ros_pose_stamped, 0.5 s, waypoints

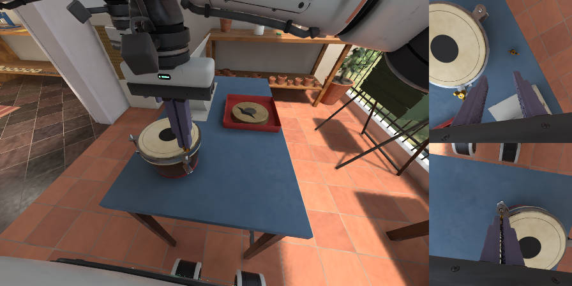R 367 110 175, 0 0 -100, 0 100 0, 3. L 531 257 191, 0 0 -100, 38 92 0, 45. Base. Head 8 46. Camera 150 11 405, 69 10 -72, 14 -99 0
right_pose: {position: {x: 0.3667, y: 0.1095, z: 0.1745}, orientation: {x: 0.000, y: -1.000, z: -0.001, w: 0.001}}
right_gripper: {position: 0.0031}
left_pose: {position: {x: 0.5305, y: 0.2571, z: 0.1907}, orientation: {x: -0.194, y: -0.981, z: 0.001, w: 0.000}}
left_gripper: {position: 0.0452}
base: {forward: 0.0000, left: 0.0000, turn_left: 0.000}
head: {pan: 0.140, tilt: 0.803}

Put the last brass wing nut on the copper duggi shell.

right_pose: {position: {x: 0.3667, y: 0.1094, z: 0.1747}, orientation: {x: 0.000, y: -1.000, z: -0.001, w: 0.000}}
right_gripper: {position: 0.0000}
left_pose: {position: {x: 0.5288, y: 0.2957, z: 0.1871}, orientation: {x: 0.279, y: -0.960, z: 0.000, w: 0.001}}
base: {forward: -0.0002, left: 0.0000, turn_left: 0.000}
